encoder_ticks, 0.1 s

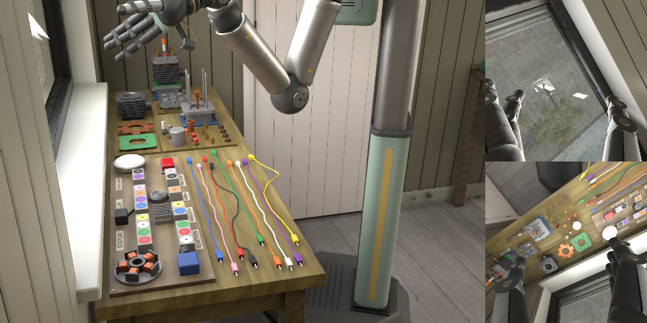R joints 127 -2 -118 79 -69 42 80, 546 40 455, 0 0 -100, 0 100 0, 126, tips 0 -75 145, 23 74 147, 0 74 147, -23 74 147. L joints 11 12 43 131 22 -68 -144, 438 682 502, 59 78 -23, -56 59 58, 126, tips 0 76 145, 23 -103 129, 0 -74 147, -23 -103 129. Torso joints 909. Base. Camera -33 1587 686, 22 -88 -43, -97 -24 -1
3495,2023,709,2946,1264,2524,2956,126,0,-75,145,23,74,147,0,74,147,-23,74,147,2171,2181,2539,3534,2295,1272,412,126,0,76,145,23,-103,129,0,-74,147,-23,-103,129,909,0,0,2048

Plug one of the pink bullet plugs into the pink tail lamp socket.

3495,2022,708,2946,1264,2524,2956,126,0,-75,145,23,74,147,0,74,147,-23,74,147,2081,2183,2537,3536,2097,1217,453,126,0,76,145,23,-103,129,0,-74,147,-23,-103,129,910,0,0,2048
